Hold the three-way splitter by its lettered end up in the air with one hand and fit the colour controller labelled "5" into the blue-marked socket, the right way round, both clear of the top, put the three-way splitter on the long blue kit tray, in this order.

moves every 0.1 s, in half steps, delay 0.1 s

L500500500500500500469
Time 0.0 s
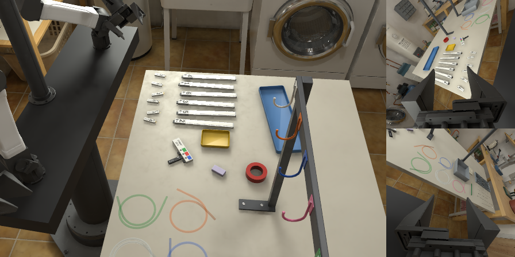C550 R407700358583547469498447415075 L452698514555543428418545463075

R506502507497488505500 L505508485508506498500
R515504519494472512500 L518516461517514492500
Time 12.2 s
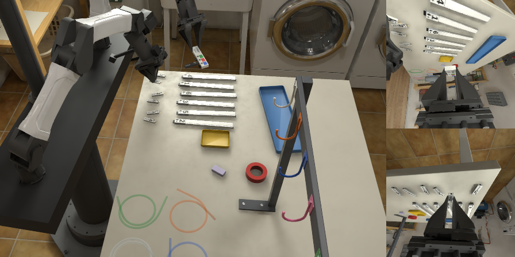C550 R467737502546588486528501596011 L504705502531578446592491539023

R496446446507464496500 L491498486
R495454433507462496500 L477504470
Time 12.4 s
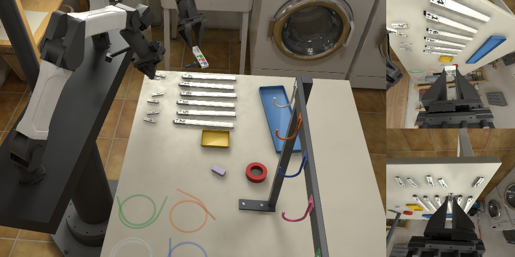C550 R467731498549587493518498598011 L503705502531578446592491539023

R493456417507462496500 L457512448
R490458404505462495500 L441516434
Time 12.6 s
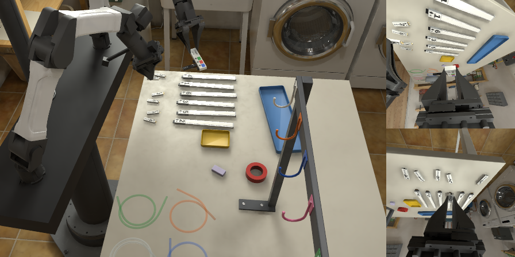C550 R467726491551586503503495600011 L501706499531578446592491539023

R490464387505462495500 L436520427
R489472373507460496500 L434522427
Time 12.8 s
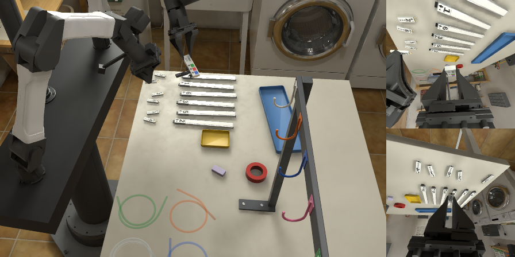C550 R466722482551585510491493599011 L495708492531578446592491539023

R488478359507462496500 L434524427
R488484359505466497500 L432522428498500499500
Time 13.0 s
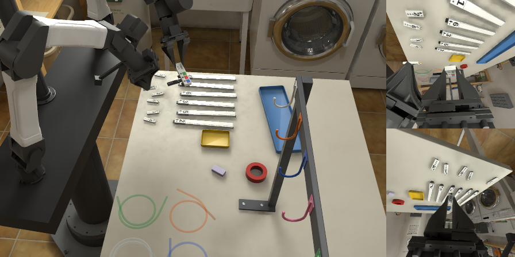C550 R466719469551584519479491597011 L489711485531578446592491539023

R488490386503474497500 L445518441
R491494418502482500500 L461512458
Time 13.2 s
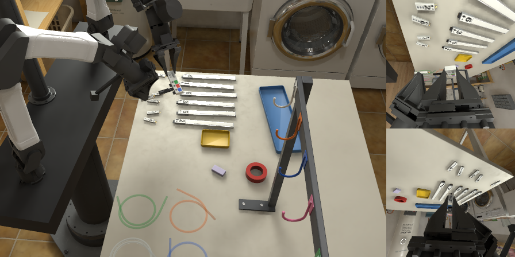C550 R465718456550583525469490594011 L483713479531578445592491539023

R494498454502490500500 L480504476
hold
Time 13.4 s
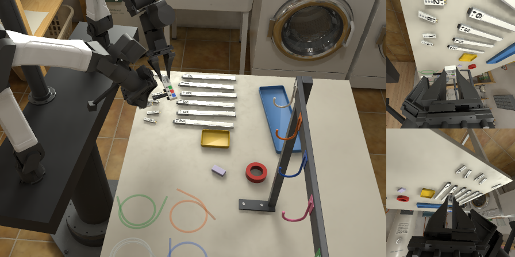C550 R465717450548583528464489593011 L480714475531578445592491539023

hold
hold
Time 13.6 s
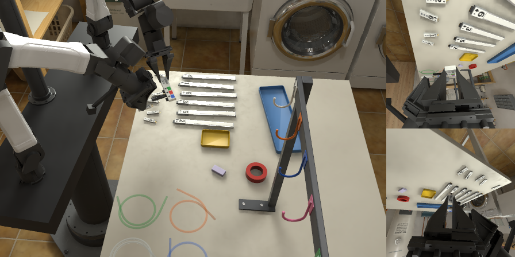C550 R464717448548583529463489592011 L479714475531578445592491539023

R508500508
R519502518500500502500
R532504523501500504500
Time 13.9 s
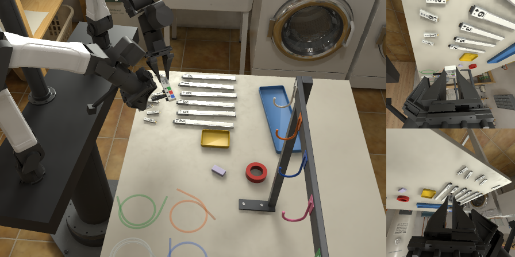C550 R465717449548583529463489592011 L479714475531578445592491539023

R538502524
R530500522500498502500
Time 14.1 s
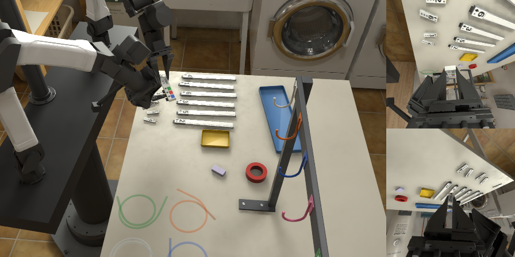C550 R467718451547583529463489592011 L479714475531578445592491539023

R524498513
hold
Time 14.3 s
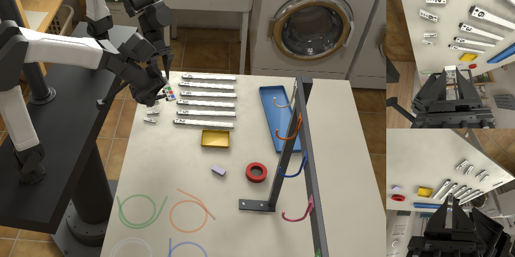C550 R471718453547584529463489592011 L479714475531578445592491539023

R507500503
hold
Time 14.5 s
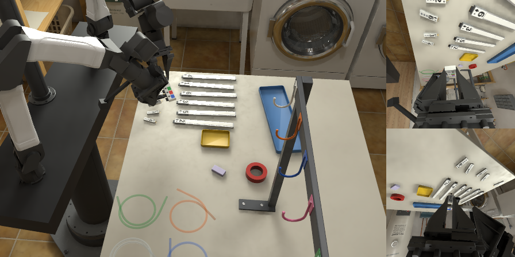C550 R472718453547584529463489592011 L479714475531578445592491539023

hold
R504500499
R509500502
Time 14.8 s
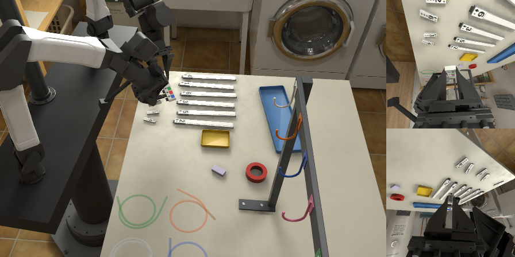C550 R472718454547584529463489592011 L479714475531578445592491539023

R509498502
R509498502
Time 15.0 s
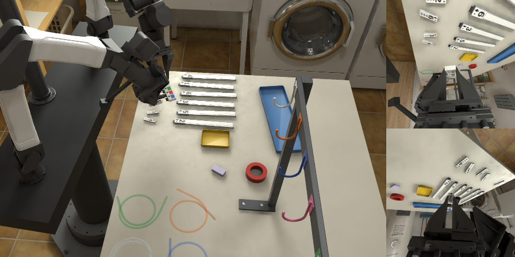C550 R473718454547584529463489592011 L479714475531578445592491539023

hold
hold
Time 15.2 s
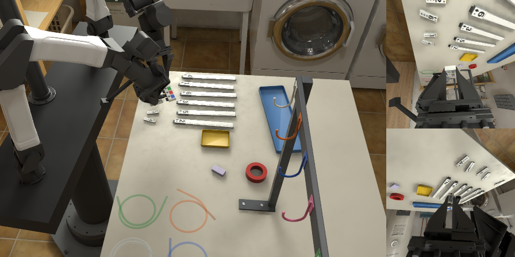C550 R473717454547584529463489592011 L479714475531578445592491539023

hold
R504500501500500502500
R509498502 L498500499
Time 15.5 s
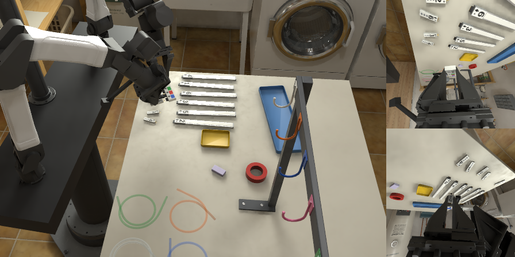C550 R473717454547584529463489592011 L479714475531578445592491539023

R520490506503500495500 L487502495499504504500
R529484510506502488500 L476506493498508509500
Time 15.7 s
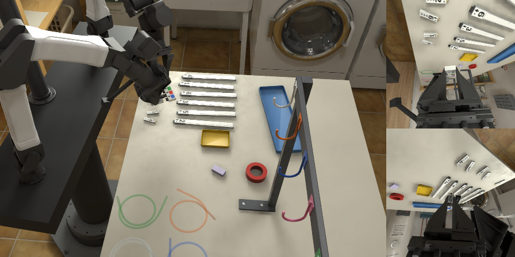C550 R474717454546584529463488592011 L479714475531578445592491539023

R529482512 L473506492
R527482512506502488500
hold
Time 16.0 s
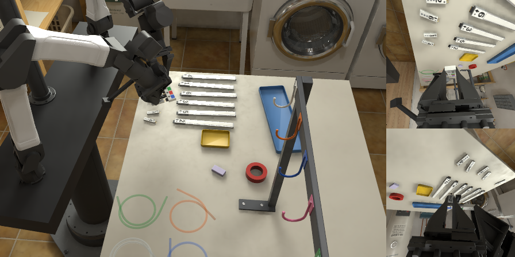C550 R474717454546584529463489592011 L479715474531578445592491539023

R529482510
R533478511507502486500 L470506493498510511500
R552462521513504476500 L448510487498516517500
R577442529517506465500 L420516484496524528500
R599422539522508454500 L395520479496532538500
R621398546528510442500 L369524477494540546500
R639378550533510431500 L347526476494546555500
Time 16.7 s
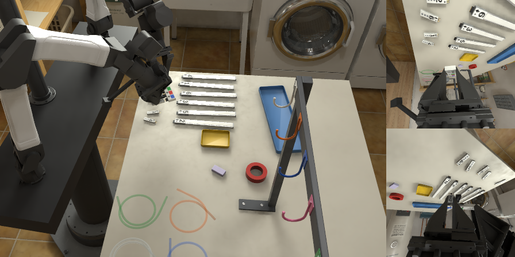C550 R475717454547583529464489592011 L478715474530578444592492538023

R654360555538512424500 L330528476494550563500
R654356555537512422500 L326528477494550563500
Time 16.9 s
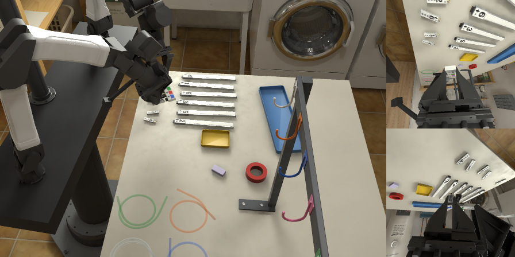C550 R476717455548583529464488592011 L477715474529578444592492537023

R652358555 L328528476494550563500
L331528478
R648362552536512426500 L335528479494548561500
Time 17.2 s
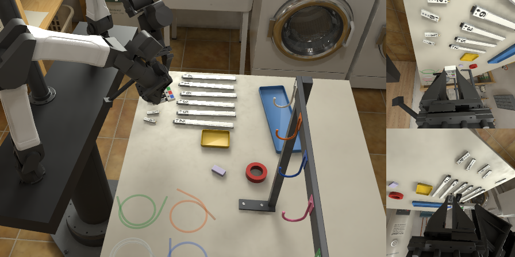C550 R475717455547583529463489592011 L478714474530577444592492538023

R625386545531510437500 L362526479495540550500
R599414539524508451500 L391522482497532540500
R572442528517504465500 L423518487498524527500
R545464518510502479500 L451514491500514516500
R523482509506502490500 L474508496500506508500
R506494501501502498500 L494504499500502502500
R504496499500502500500 L498502500500500500500
R504496499
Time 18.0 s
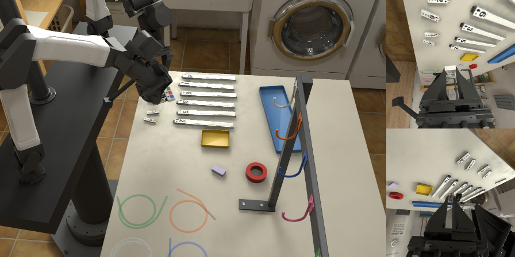C550 R475717455547583530462489592011 L478714474531578445592491538023

hold
R503498497
hold
R498500500500500500500 L500502500500500500500
R485510497497500507500 L512498506501496496500
R475518489494500512500 L522494507500492490500
R473518488 L522492507500492490500
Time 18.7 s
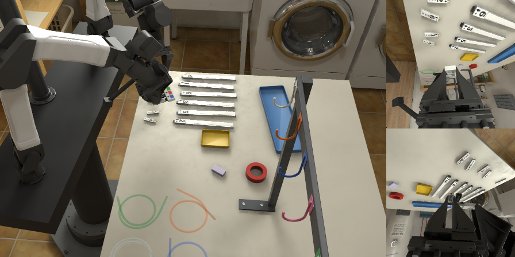C550 R474717455547583529462489592011 L479714475531577445592491539023

R475516487 L520492506
R486512493496500507500 L511496502501496496500
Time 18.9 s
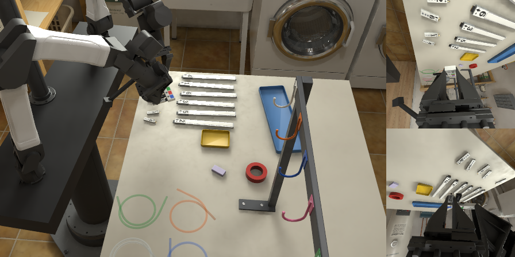C550 R474717455546584529462489592011 L479714475532577445591490539023

R495504497499500502500 L500500500500500500500
R498502500 L500500500
R497502503500500502500
hold
R496502501
R496502501498500500510
